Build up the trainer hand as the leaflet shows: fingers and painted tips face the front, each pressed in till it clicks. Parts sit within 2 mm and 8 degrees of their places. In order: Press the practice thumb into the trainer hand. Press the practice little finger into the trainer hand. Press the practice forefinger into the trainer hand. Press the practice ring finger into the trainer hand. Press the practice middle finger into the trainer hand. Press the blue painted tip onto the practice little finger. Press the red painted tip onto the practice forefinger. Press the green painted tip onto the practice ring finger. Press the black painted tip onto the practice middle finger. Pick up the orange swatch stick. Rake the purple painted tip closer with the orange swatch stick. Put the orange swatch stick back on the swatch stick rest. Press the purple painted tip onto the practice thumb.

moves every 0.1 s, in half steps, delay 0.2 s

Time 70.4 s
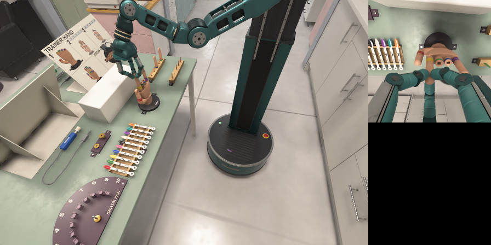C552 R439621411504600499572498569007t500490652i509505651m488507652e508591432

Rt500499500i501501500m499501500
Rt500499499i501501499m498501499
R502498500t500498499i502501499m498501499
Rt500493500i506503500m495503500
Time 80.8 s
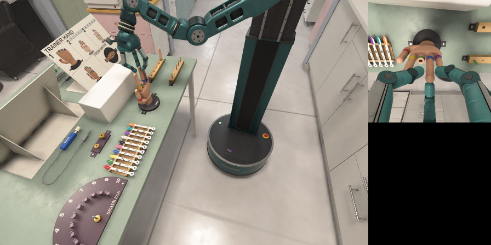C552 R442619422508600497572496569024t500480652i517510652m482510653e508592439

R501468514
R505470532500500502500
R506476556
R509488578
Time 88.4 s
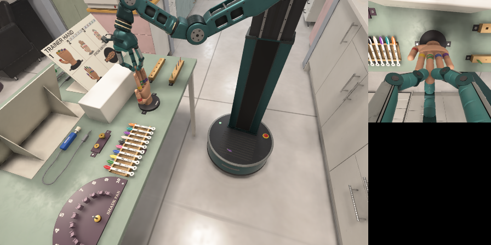C552 R441616417506600497572498569007t500489652i510506652m489506652e508590435

R500516500i482491489
R502518500i482491489m521487486
R502524500i482491489m521487486
Ri482491489m520487486
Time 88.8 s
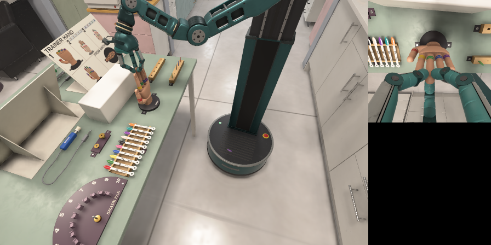C552 R441617417505600497572498569007t500489652i510506651m489506652e508591435

Ri482491489m520487486
Ri482491489m520487486
Ri482491489m520487486
Ri482491489m520487487
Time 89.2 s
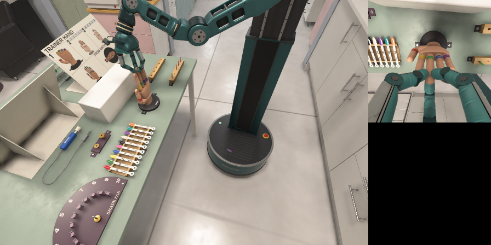C552 R441618417505600497572499569007t500489652i510506651m489506652e508591435

R500516500t499515492i482491489m520487487
R500506500t499515492i482491489m520487487
R500496500t499515492i482491489m520487487
R500492500t499515492i482491489m520487486
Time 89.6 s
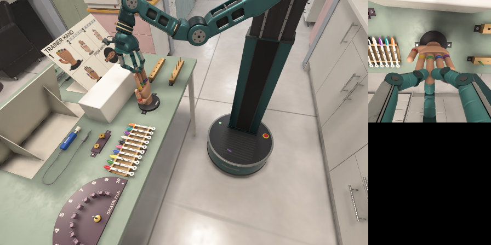C552 R441618417505600497572498569007t500489652i510506651m489506652e508591435

Rt499515492i482491489m521486486
R502492500500500502500t499514492i482491489m521486485
Rt499515492i482491489m521486485
R500492500t499515492i481491489m521486485
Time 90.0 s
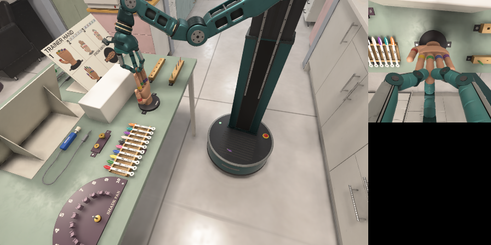C552 R440617417506600497572498569007t500489652i510506652m489506652e508591435

Rt499515492i481491489m521486485
Rt499513493i483492490m519488487
Rt500506497i492496496m509494495
Rt500499500i500500499m500500499
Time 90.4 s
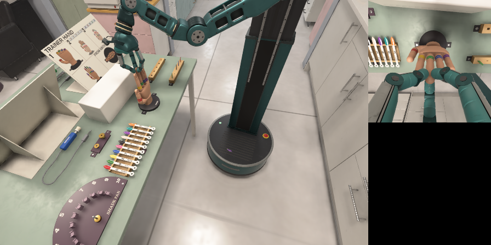C552 R440617417506600498572498569007t500489652i510506652m489506653e508591435

Ri501501500m499500500
Rt500498499i501501499m499501499
Rt500498500i502501500m499500500
Rt500496500i503502500m498501499
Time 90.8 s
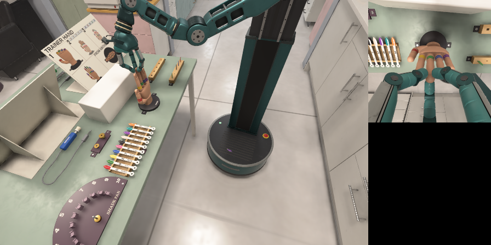C552 R440616417505600497572498569011t500488652i512507652m487508653e508591435

Ri502501500
hold
Rt500498500i501501500
hold
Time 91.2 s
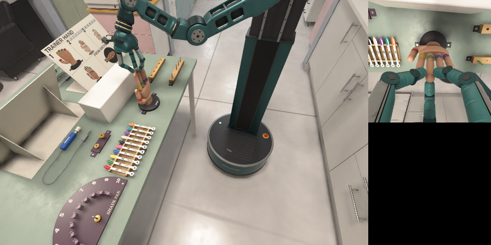C552 R440616417505600497572498569016t500484652i514508652m485508652e508590435

hold
hold
hold
R500496500
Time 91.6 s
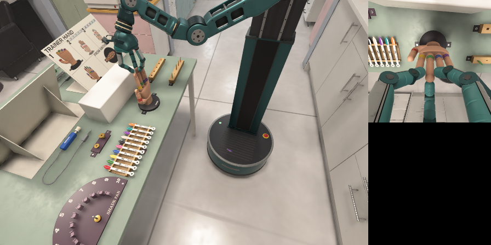C552 R440616417505600497572498569018t500483652i515509652m485509652e508590435

R502484500e500484500
R502470500e500470500
R500458500e500458500
R500450500e498452500
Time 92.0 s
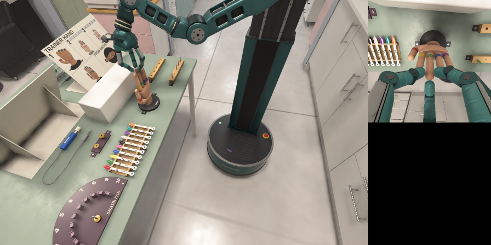C552 R440613417505600497572498569018t500483652i515509652m485509652e508587435

R500446500e498450500
R500450498e498454500
R500460498e500460500
R500462500e500460500
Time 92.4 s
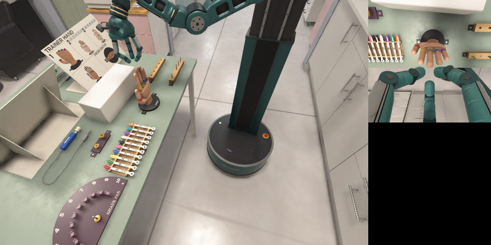C552 R440603417505600497572498569018t500483652i515509652m485509652e507579435

R500460500e500460500
R502458500e500460500
R502458500e500460500
R500462500e500460500
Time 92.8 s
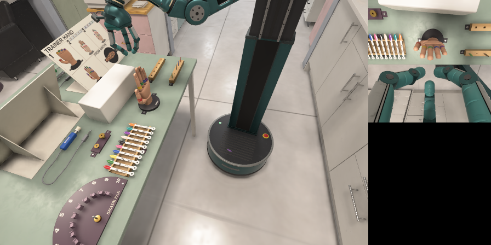C552 R440594417505600497572498569018t500483652i515509652m485509652e507570435

R500472500e502466500
R500484500e504478500
hold
hold
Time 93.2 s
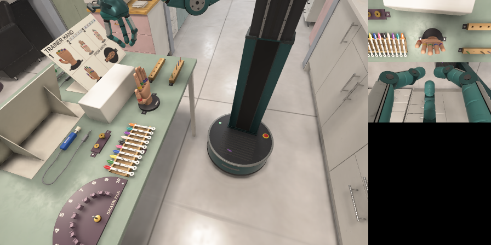C552 R441587417505600497572498569018t500483652i515509652m485509652e507561435

hold
hold
hold
hold
hold
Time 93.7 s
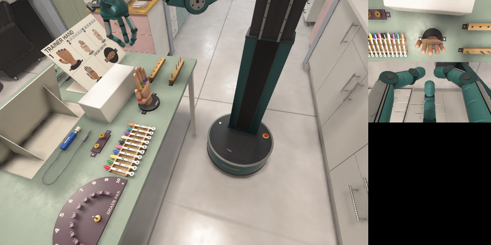C552 R440587417505600497572498569018t500483652i515509652m485509652e508561435

R502502502
R506510510500496500500t500501500i498499499m503499499
R511520522500490500500t500505498i494496497m507496497
R516534541502484502500t500501500i499499500m502499500
